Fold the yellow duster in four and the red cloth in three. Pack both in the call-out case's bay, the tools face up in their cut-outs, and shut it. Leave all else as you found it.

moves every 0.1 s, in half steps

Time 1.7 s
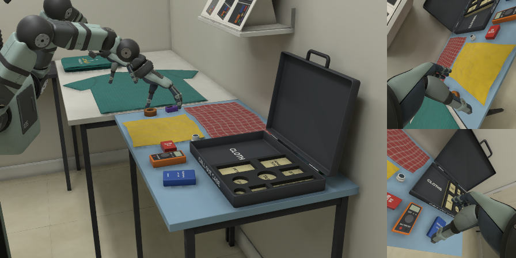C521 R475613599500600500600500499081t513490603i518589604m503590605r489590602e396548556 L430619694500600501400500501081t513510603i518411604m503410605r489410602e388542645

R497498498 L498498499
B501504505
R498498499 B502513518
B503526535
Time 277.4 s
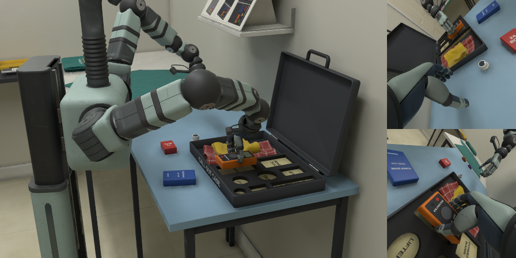C521 R530650579495600498467500594052t512506605i517571606m503571605r489571602e502573504 L508636668500600500439500579066t513500605i517421605m503421605r489421602e447546665

R503510495
R499502497
hold
hold
R498502499
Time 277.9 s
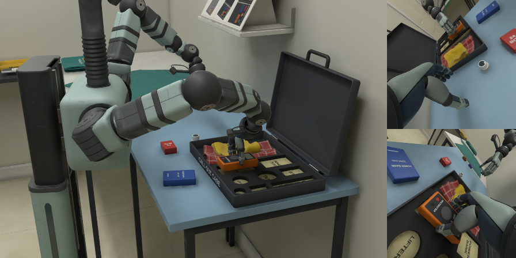C521 R530651578495600498467500594052t512506605i517571606m503571605r489571602e503574504 L508636668500600500439500579066t513500605i517421605m503421605r489421602e447546665

R497506501501500498500
R497508501
R498506499501502498500
hold
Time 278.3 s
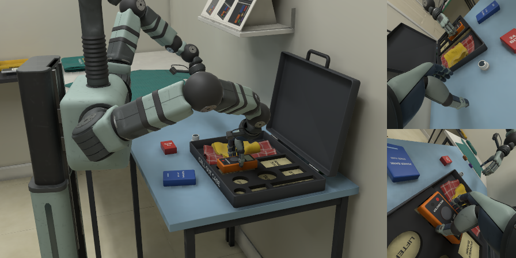C521 R531652579496600498467500595052t512506605i517571606m503571605r489571602e503575505 L508636668500600500439500579066t513500605i517421605m503421605r489421602e447546665

R497500498
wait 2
R498498499
R498500499
R498504499
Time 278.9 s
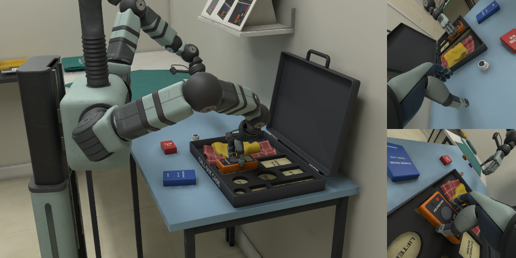C521 R530653579496600499468500595052t512506605i517571606m503571605r489571602e503575504 L508636668500600500439500579066t513500605i517421605m503421605r489421602e447546665

R498506499
R498506499
R498506499
R498506499
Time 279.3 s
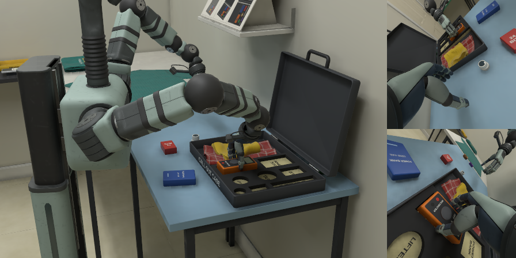C521 R530655579496600499468500595052t512506605i517571606m503571605r489571602e504576505 L508636668500600500439500579066t513500605i517421605m503421605r489421602e447546665

R499504497
R498502496
R497500498
R498500499
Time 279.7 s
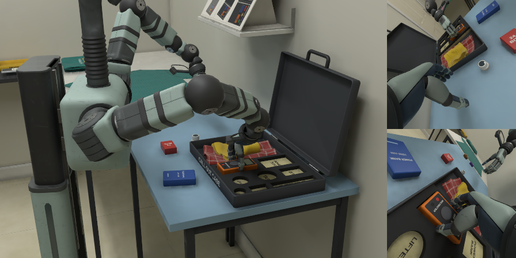C521 R530656579496600499468500595052t512506605i517571606m503571605r489571602e504576505 L508636668500600500439500579066t513500605i517421605m503421605r489421602e447546665

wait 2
Rt500522497i499487499m501493499r501497500
Rt500507500i500496500m500497500r500499500
Rt500499500i500501500m500501500r500501500
hold
Ri500501500m500501500r500501500
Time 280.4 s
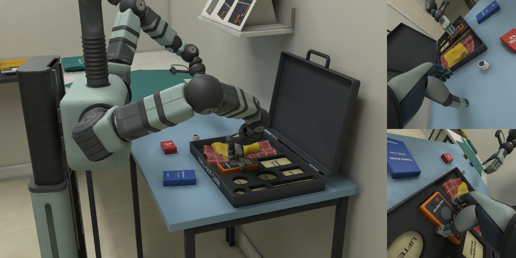C521 R531656579496600499468500595057t513503605i517573606m503573605r489572602e504577505 L508636668500600500439500579066t513500605i517421605m503421605r489421602e447546665

Rt500500501i500501500m500501500r500501500
Rt500498500i500503500m500503500r500503500
Rt500494500i500507500m500508500r500508500
Rt500494499i500507500r500508500
Rt500497500
Rt500499500
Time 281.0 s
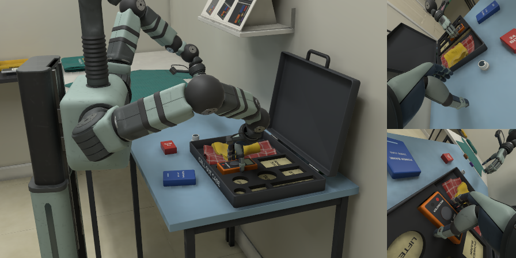C521 R530656579496600499468500595070t512498605i517580606m503580605r489581602e504577505 L508636668500600500439500579066t513500605i517421605m503421605r489421602e447546665

hold
hold
R497484498t500496500i500505500m500505500r500505500
R495466497t500494499i500507499m500507500r500507500
R480456495500502500500r500505500
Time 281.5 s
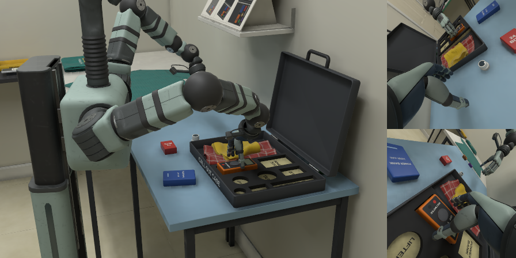C521 R530651579496600499468500595080t512493604i517586605m503586606r489586602e503575504 L508636668500600500439500579066t513500605i517421605m503421605r489421602e447546665

R463458492500506500500
R445472486500512500500
R430486484499514502500
R427496486501516503500
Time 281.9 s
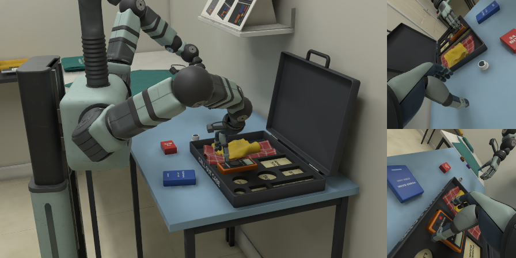C521 R517646576496600499477500597081t512492604i517584606m503587605r489587602e498569497 L508636668500600500439500579066t513500605i517421605m503421605r489421602e447546665

R425500490501518503500e481498461
R425502493501518503500e485500467
R424504494499518502500e485498475
R424506494499514502500
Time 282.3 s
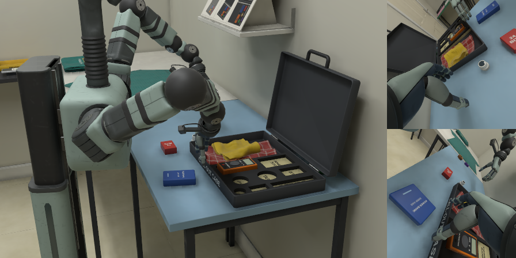C521 R501647575494600499490500600081t512492604i517584606m503587605r489587602e494568489 L508636668500600500439500579066t513500605i517421605m503421605r489421602e447546665

R425510493499510502500
R437516493
R450524494
R464526495502500501500
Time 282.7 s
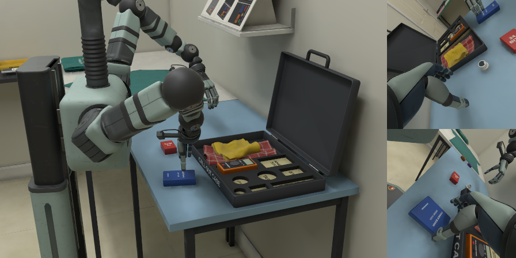C521 R488651574493600499493500600081t512492604i517584606m503587605r489587602e493568488 L508636668500600500439500579066t513500605i517421605m503421605r489421602e447546665

R477520496
hold
R495502497
hold
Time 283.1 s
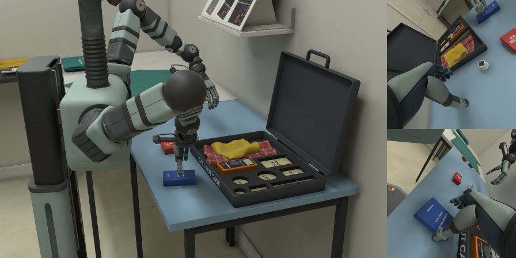C521 R486653573493600500494500600081t512492604i517584606m503587605r489587602e494569488 L508636668500600500439500579066t513500605i517421605m503421605r489421602e447546665

hold
R498506499
R498512499500498500500
R497520498
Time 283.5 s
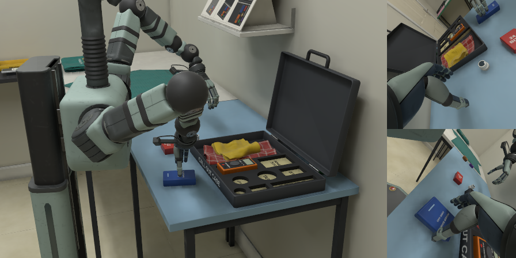C521 R486655573493600500493500600081t512492604i517584606m503587605r489587602e495570489 L508636668500600500439500579066t513500605i517421605m503421605r489421602e447546665

R494524499
R494524499500498500500
R497520498
R497516498
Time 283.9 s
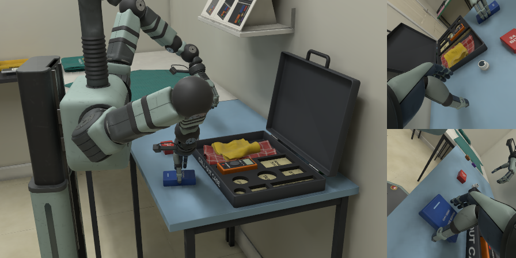C521 R485661573493600499492500600081t512492604i517584606m503587605r489587602e497573490 L508636668500600500439500579066t513500605i517421605m503421605r489421602e447546665

R496510500
hold
R498500499
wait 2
Rt500505501i500500499m500497500r500497500
Rt500507501i500499500m500495500r500496500
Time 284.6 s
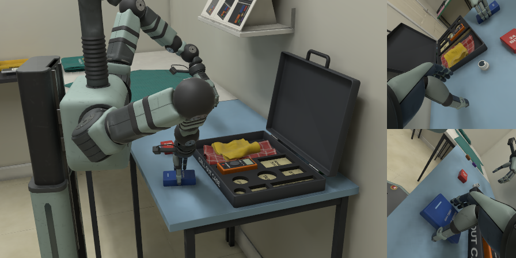C521 R485662573493600499492500600080t512493604i517583606m503587605r489586602e498574491 L508636668500600500439500579066t513500605i517421605m503421605r489421602e447546665

Rr500496500
Rt500504500m500495500r500496500
Rt500503500m500495500r500496500
Rt500503500m500495500r500496500
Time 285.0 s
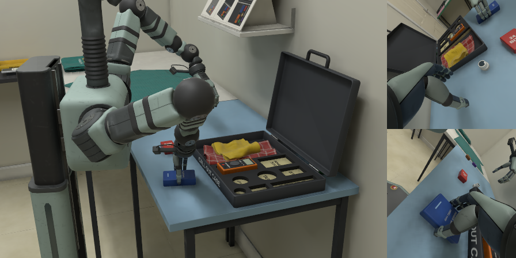C521 R485662573493600499492500600067t513500605i517579607m503580605r489581602e498574491 L508636668500600500439500579066t513500605i517421605m503421605r489421602e447546665

Rt500503500i501508498m500495500r500496500
Rt500503500m500495500r500496500
Rt500498500m500495500r500496500
Rt500503500i500499500m500499500r500499500
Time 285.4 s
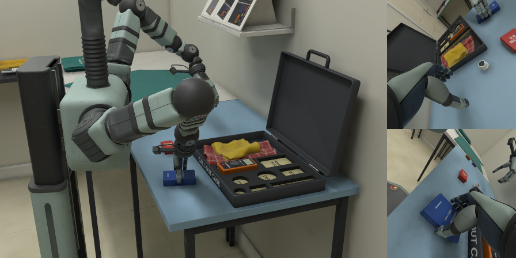C521 R485662573493600500492500600067t513501605i518587605m503576605r489576602e498574491 L508636668500600500439500579066t513500605i517421605m503421605r489421602e447546665

Rt500516500i499492502m500497500
Rt501528498i499486503m500494499
Rt501529497i499486502m500491499
Ri500488501m500486498r500494500
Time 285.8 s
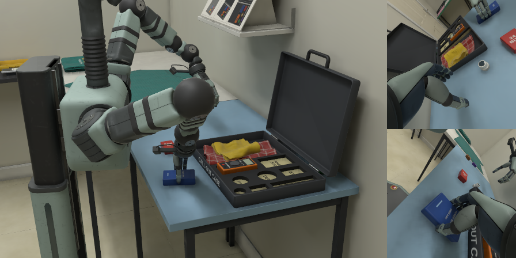C521 R485662573493600500492500600059t513507605i517579607m503578605r489578602e498574491 L508636668500600500439500579066t513500605i517421605m503421605r489421602e447546665

hold
Ri500490501
Rt500526496r501494500
R499492497
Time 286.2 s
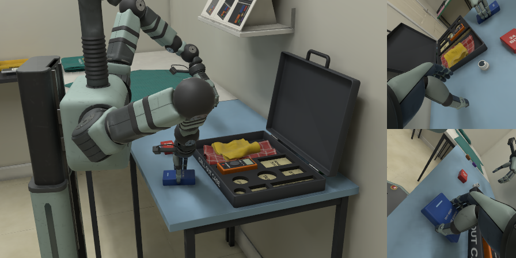C521 R485662573493600499492500600059t514506605i517578607m503577605r489576602e498574491 L508636668500600500439500579066t513500605i517421605m503421605r489421602e447546665

R499478497
R501458498
R504442498500498500500
R514438499500494500500
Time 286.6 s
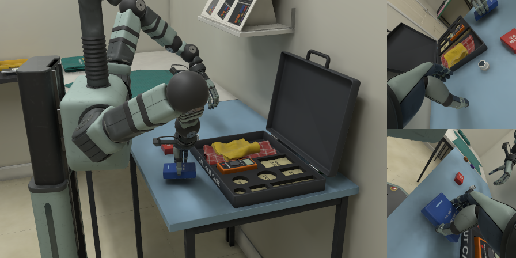C521 R486654573493600499491500600059t514506605i517578607m503576605r489576602e494569488 L508636668500600500439500579066t513500605i517421605m503421605r489421602e447546665

R531444500500490500500t498526496m501488499
R548462501500488500500e496498495
R560482505500488500500
R565496508500488500500
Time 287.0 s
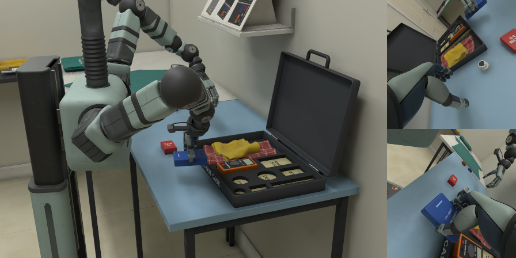C521 R496645574493600499483500599059t513506605i517578607m503577605r490576602e492567488 L508636668500600500439500579066t513500605i517421605m503421605r489421602e447546665

R565498508500490500500
R564498510501492498500
R564498510501492498500
R565498508500492500500
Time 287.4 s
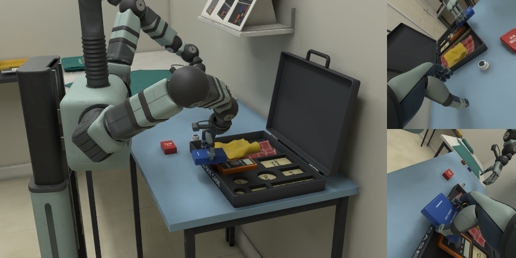C521 R511645577493600498476500597059t513506605i517578607m503577605r490576602e496569494 L508636668500600500439500579066t513500605i517421605m503421605r489421602e447546665

R567498510500494500500
R566498511501494498500
R564498510501494498500
R564498510500494500500
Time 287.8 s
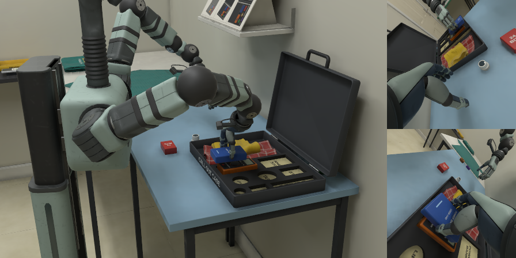C521 R526645579493600498471500596059t513506605i517578607m503577605r490576602e500571502 L508636668500600500439500579066t513500605i517421605m503421605r489421602e447546665

R566498511500494500500
R565498513
R565498513501496498500
R563498512500496500500
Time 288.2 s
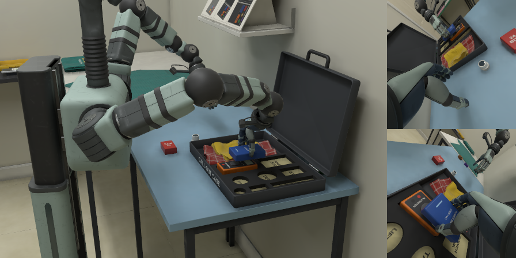C521 R540645583493600498467500594059t513506605i517578607m503576605r490576602e505575513 L508636668500600500439500579066t513500605i517421605m503421605r489421602e446546665

R565496513500496500500
R567496512t498526496i501491501
R565498513499498497500
R558504512
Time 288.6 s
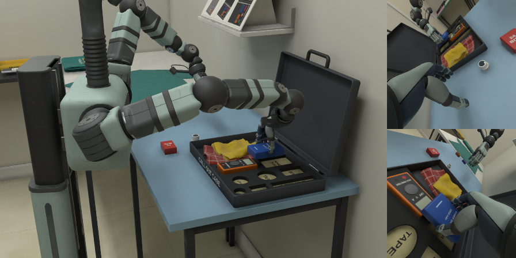C521 R555645586493600497464500593059t512506605i518578607m503576605r490576602e508585527 L508636668500600500439500579066t513500605i517421605m503421605r489421602e446546664

R545516511
R529522506
R515522502
R505514499
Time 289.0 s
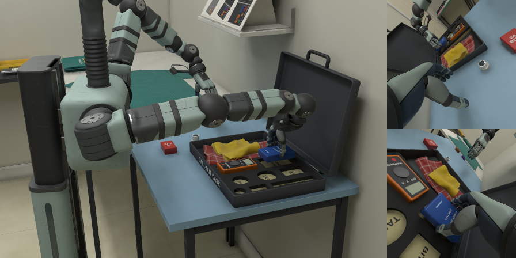C521 R563650588493600497464500593059t512506605i518578607m503576605r490576602e509599539 L508636668500600500439500579066t513500605i517421605m503421605r489421602e446546664

hold
hold
hold
hold
R494502499502502501500
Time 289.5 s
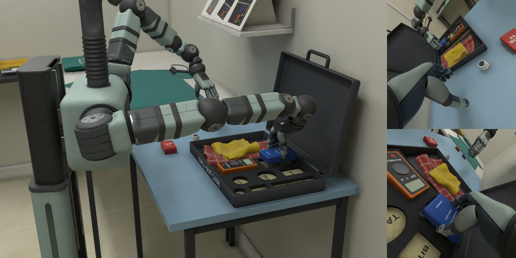C521 R563651588494600497464500593059t512506605i518578607m503576605r490576602e509602540 L508636668500600500439500579066t513500605i517421605m503421605r489421602e446546664

R493508500502504501500e497502501
Re497500501
hold
hold
